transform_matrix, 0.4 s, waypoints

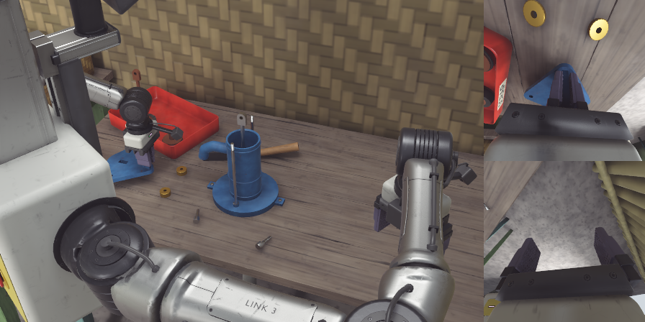R 460 -401 357, 0 0 -100, 0 -100 0, 94. L 403 409 73, 0 -1 -100, -87 -50 0, 10. Base. Camera -169 -809 1083, 47 63 -62, 79 -62 -4
right matrix: 1.000 0.001 -0.001 0.460 0.001 -1.000 -0.001 -0.401 -0.001 0.001 -1.000 0.357; gripper: 0.094
left matrix: 0.501 -0.865 0.003 0.403 -0.865 -0.501 -0.008 0.409 0.008 0.002 -1.000 0.073; gripper: 0.010
base: 0.000 0.000 0.000

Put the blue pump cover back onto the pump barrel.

right matrix: 1.000 0.001 0.000 0.461 0.001 -1.000 -0.001 -0.401 0.000 0.001 -1.000 0.357
left matrix: 0.499 -0.866 0.000 0.452 -0.866 -0.499 0.001 0.341 0.000 0.000 -1.000 0.188; gripper: 0.000
